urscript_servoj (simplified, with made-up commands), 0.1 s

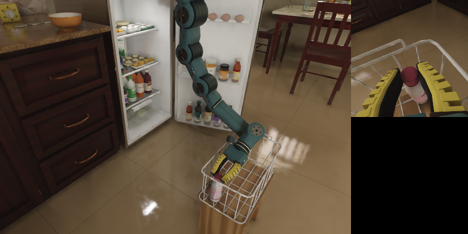R joints -149 0 24 40 -59 -84 118, -167 365 472, 55 67 -50, 77 -64 0, 26. Torso joints 112. Base. Camera -95 993 1133, 13 -83 -54, -99 -16 1
servoj([-2.6085, -0.0045, 0.4140, 0.6952, -1.0365, -1.4712, 2.0513])
rq_move(183)
set_torso([0.112])
set_base([0.000, 0.000, 0.0000])

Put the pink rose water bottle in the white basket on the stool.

servoj([-2.6040, -0.0075, 0.4127, 0.6956, -1.0316, -1.4628, 2.0523])
rq_move(118)
